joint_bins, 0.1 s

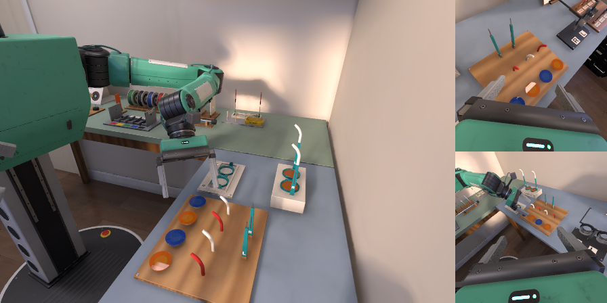R joints 29 49 3 141 -90 82 6, 434 -204 266, 44 72 -53, 84 -55 -5, 110. L joints 79 43 -84 121 -122 58 40, 573 57 105, 47 -47 -75, -69 -72 2, 110. Torso joints 547. Base. Camera 839 -321 456, -37 80 -48, 90 43 2

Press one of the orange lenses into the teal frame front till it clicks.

128 128 128 128 128 128 128 255 129 126 127 127 129 128 127 255 128 128 128 128
